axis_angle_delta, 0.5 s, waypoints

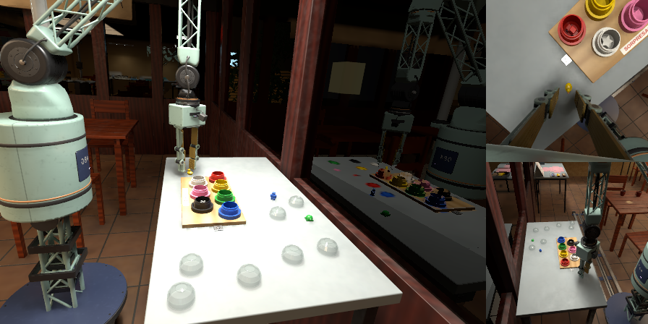R 521 -35 26, 0 0 -100, -77 -64 0, 44. Base. Camera 482 -1079 385, 24 92 -31, 97 -23 7

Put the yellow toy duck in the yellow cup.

position: 0.0 0.0 0.0; rotation: 0.31 -0.95 -0.01 0.1; gripper: 1.0
base: 0.0 0.0 0.0
